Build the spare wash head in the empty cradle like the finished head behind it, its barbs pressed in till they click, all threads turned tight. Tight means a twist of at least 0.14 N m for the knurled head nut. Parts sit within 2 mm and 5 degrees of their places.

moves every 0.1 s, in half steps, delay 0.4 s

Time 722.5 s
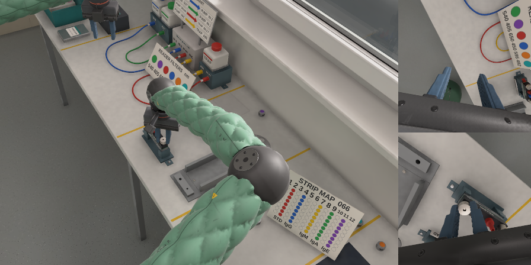C548 R479750462499600501404499528021e530650354 L426702538500600500600500493050e317669476

R499498496500626500500
R501498496498624500500
R501498496498618500500
R501498496500578498500
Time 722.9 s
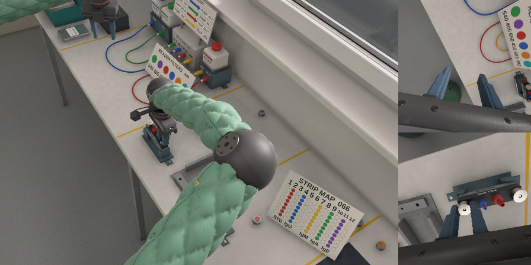C548 R479750462499600501471499596021e519637355 L426702538500600500600500493050e317669476

hold
hold
hold
R502498498500500500510
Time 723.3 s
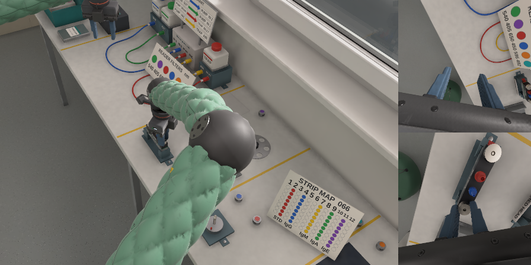C548 R479750462499600500552500585021e509629357 L426702538500600500600500493050e317669476

R502498498500500500505
hold
hold
hold
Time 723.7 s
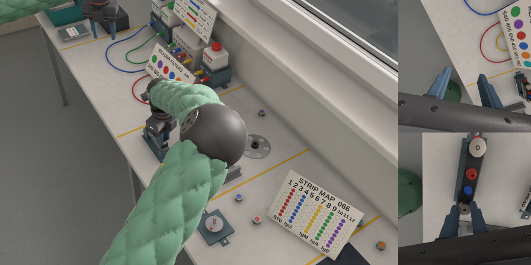C548 R479751462500600501557500582021e508628357 L426702538500600500600500493050e317669476

hold
R499496496500474500500
R499496496500430500500e531542510
R501498496500396500500
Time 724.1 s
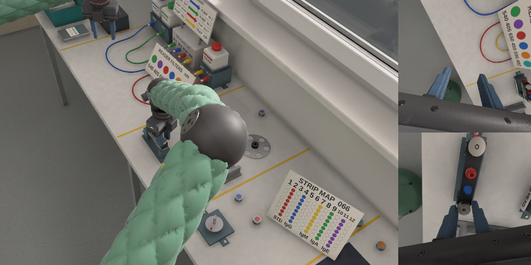C548 R479751462500600500557500582026e508628357 L426702538500600500600500493050e317669476

R502498498500382500500
R500498498500382500500
R500498498500382500500
R499496496502380500500
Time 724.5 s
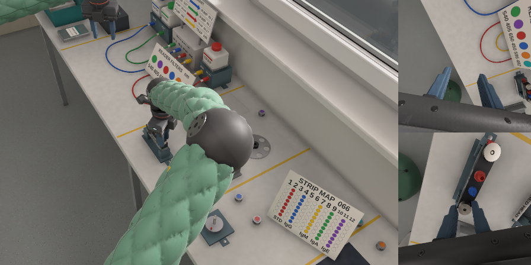C548 R479750462500600500528500596026e511630356 L426702538500600500600500493050e317669476

R499496496502380500500e536560507
R500496498500380500500
R498498498500378500500
R500500498500382500500e526560509
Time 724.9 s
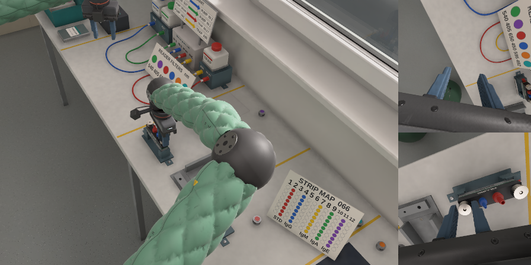C548 R479751462500600500438500579026e525644354 L426702538500600500600500493050e317669476

R501498496502378500500
R499496496500378500500
R499498496500378500500e517554511
R500498498500382500500
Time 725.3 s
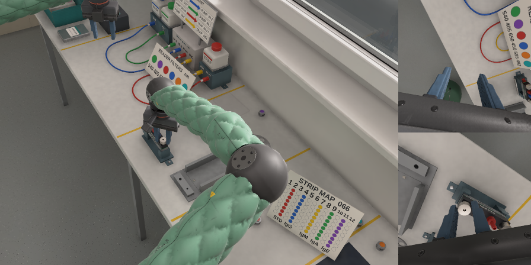C548 R479751462500600500400500505026e532653354 L426702538500600500600500493050e317669476

R500498498500382500500
R500496498500380500500e511548512
R500498498500380500500
R499496496500380500500
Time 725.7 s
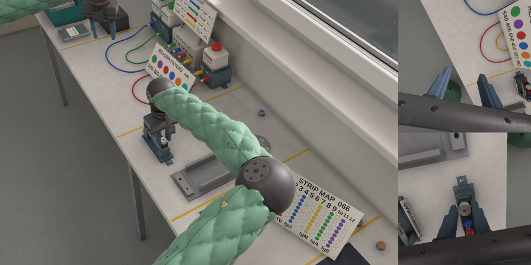C548 R479751462500600500424500436026e535660353 L426702538500600500600500493050e317669476

R499498496500378500500e506544511
R502496498500382500500
R500498498500384500500
R499498496500384500500e502538512
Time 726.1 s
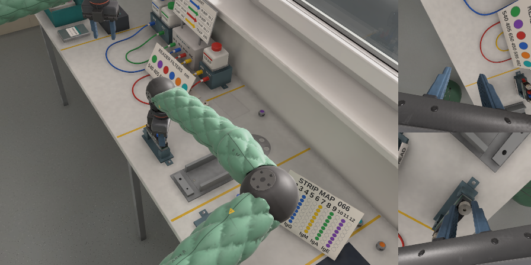C548 R479750462500600500499500400026e538667353 L426702538500600500600500493050e317669476

R500496498500386500500
R500496498500404500474
R499498496500444500500
hold
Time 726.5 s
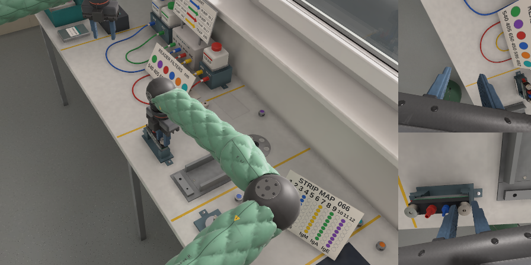C548 R479751462500600500574500432026e541674353 L426702538500600500600500493050e317669476

hold
R500498498500518500500
R500498498500558500500e490494510
R500498498500596500500
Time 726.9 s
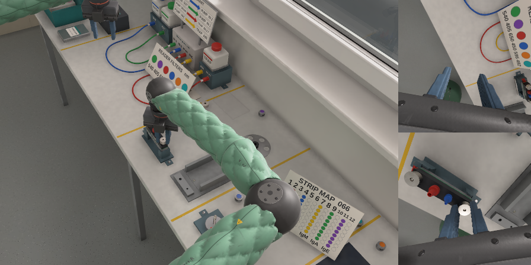C548 R479750462500600500598500481021e542678353 L426702538500600500600500493050e317669476

R501498496500612500500
R501498496502614500500e488486509
R501498496500614500500
R500498498500614500500e484482511
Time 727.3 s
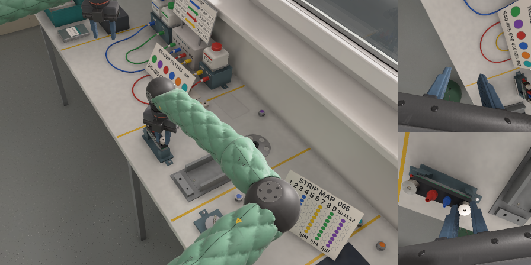C548 R479750462500600500584500446021e541675353 L426702538500600500600500493050e317669476

R500498498500616500500
R499498496500618500500
R501498496500620500500e482478512
R501498496500618500500
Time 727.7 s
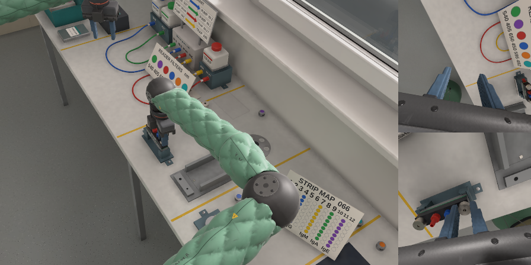C548 R479750462500600500529500404021e540671353 L426703538500600500600500493050e317669476

R501498496500620500500
R501498496500620500500e475474515
R501498496500620500500
R501498496500620498500
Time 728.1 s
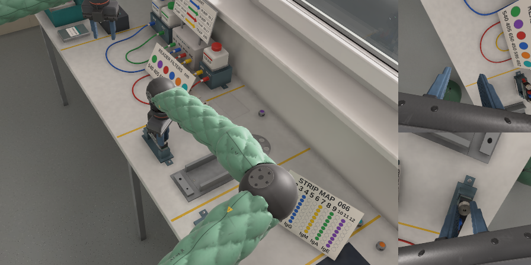C548 R479751462500600500448500414021e538665353 L426702538500600500600500493050e317669476

R501498496500620498500
R501498496500622500500e465468518
R501498496500620500500
R501498496500624500500
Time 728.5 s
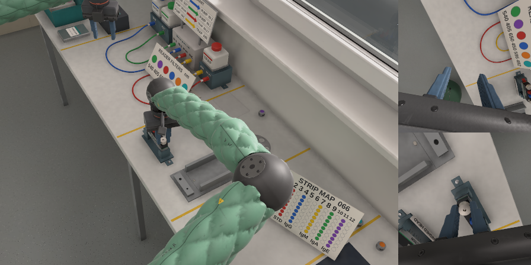C548 R479751462500600500400500493021e533655354 L426702538500600500600500493050e317669476

R501498496500624500500
R501498496498626500500e450462525
R502498498498624498500
R502498498500624498500
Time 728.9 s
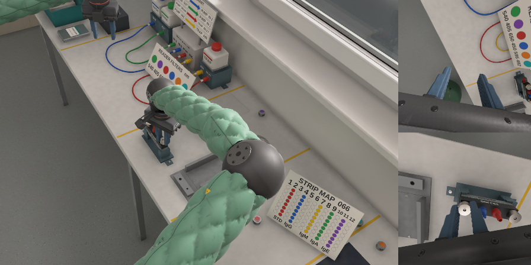C548 R479751462499600501423499563021e528648354 L426702538500600500600500493050e317669476

R501496496500626498500
R501496496500626500500
R501496496500612500510
R501496496500568500505
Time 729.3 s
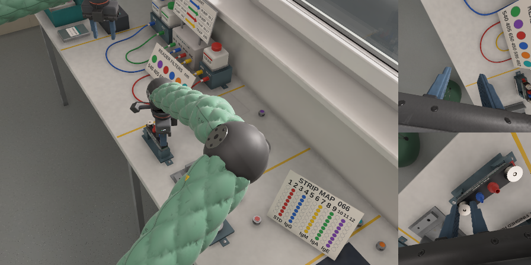C548 R479751462500600501512499599021e516635356 L426702538500600500600500493050e317669476

hold
R502496498500502498500
R500496498500486498500
R498496498500440500500
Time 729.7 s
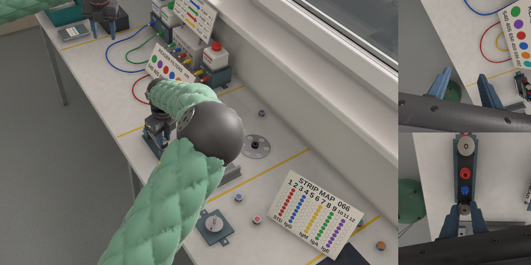C548 R479751462499600501576500566026e505626357 L426702538500600500600500493050e317669476

R499498496500398500500
R501500496500378500500
R502498498500374500500
R500496498500372500500e552570506
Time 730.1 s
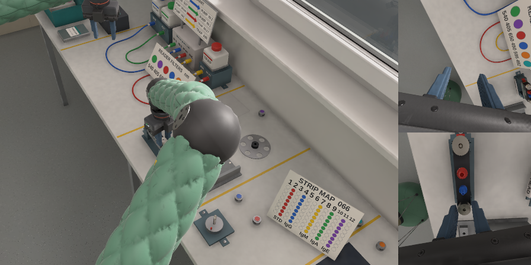C548 R479751462500600500571500571026e505626357 L426702538500600500600500493050e317669476

R499496496500374500500
R497496496500374500500
R500498498500374500500e538566508
R502498498500378500500
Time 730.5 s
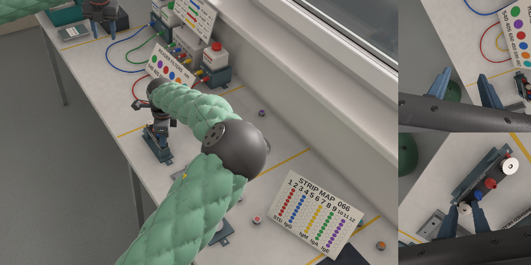C548 R479751462500600500493500600026e518636355 L426702538500600500600500493050e317669476

R500498498502378500500
R499498496500378500500
R499498496500380500500e520556510
R500498498500380500500
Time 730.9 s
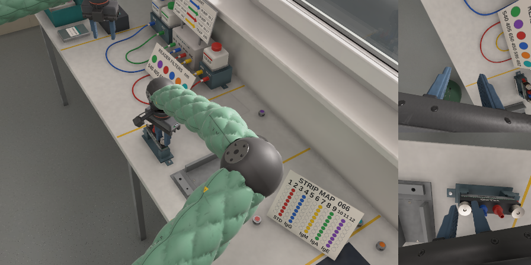C548 R479750462500600500413500549026e529649354 L426702538500600500600500493050e317669476

R500498498500380500500
R500496498500380500500e514550509
R499498496500378500500
R499496496500380500500
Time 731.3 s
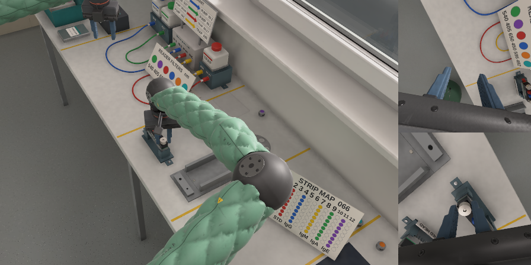C548 R479751462500600500403500475026e533656354 L426702538500600500600500493050e317669476

R500498498500382500500e510546510
R502498498500384500500
R500498498500384500500e504538511
R499498496500386500500
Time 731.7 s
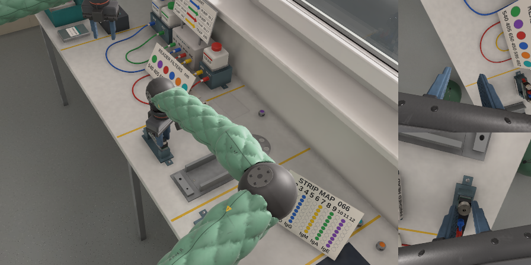C548 R479751462500600500465500406026e538666353 L426702538500600500600500493050e317669476

R500496498500386500500
R500498498500386500500e502540512
R500498498500384500500
R499496496500398500500
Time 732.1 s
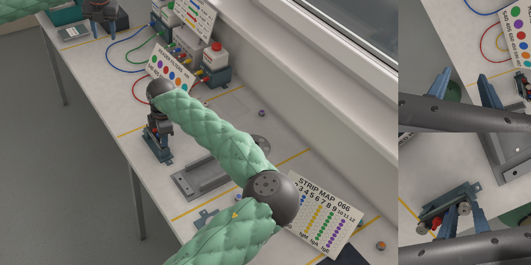C548 R479751462500600500546500411026e540672353 L426702538500600500600500493050e317669476

R499496496500434500500e496520511
R500498498500476500500
R500496498
hold
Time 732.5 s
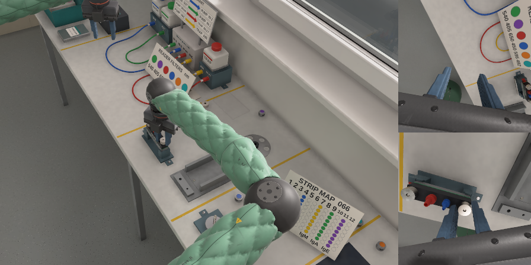C548 R479751462500600500593500462026e542676353 L426702538500600500600500493050e317669476

R501496496500500500474
hold
R500498498
R500498498
R500498498500512500500
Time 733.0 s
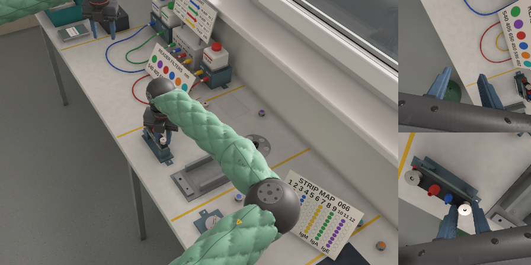C548 R479751462500600500598500481026e542677353 L426702538500600500600500493050e317669476

R500498498500550500500
R500498498502590500500
R500498498502610500500e488486511
R502498498500614500500
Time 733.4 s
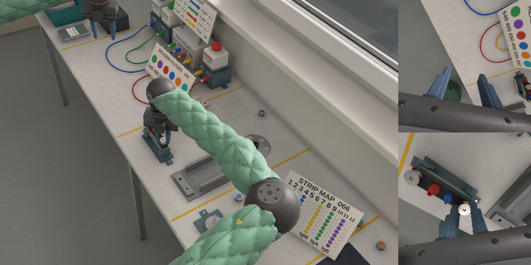C548 R479751462500600500598500481020e542677353 L426702538500600500600500493050e317669476

R502498498500616500500
R501498496500614500500e486484511
R501498496500616500500
R501498496500616500500
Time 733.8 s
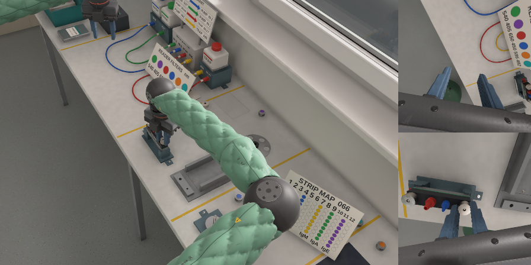C548 R479751462500600500568500427020e541673353 L426702538500600500600500493050e317669476

R501498496500620500500e482480512
R501498496500620500500
R501498496500620500500
R501498496500622500500e477474515
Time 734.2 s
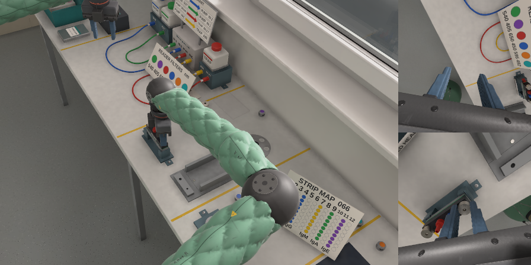C548 R479751462500600500504500400020e539669353 L426702538500600500600500493050e317669476

R501498496500622500500
R501498494500620498500
R501498494498620500500e469470517
R499498494498618500500
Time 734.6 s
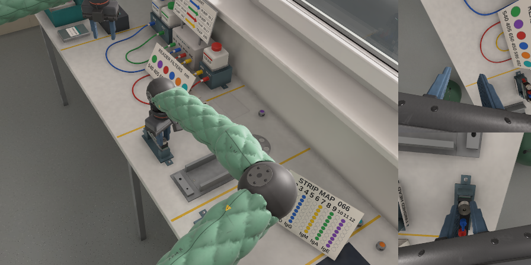C548 R479751463499600501428500431020e537663353 L426702538500600500600500493050e317669476

R499498494498620500500
R499498494498622500500
R501498496500620500500
R499498496500620500500e455466521
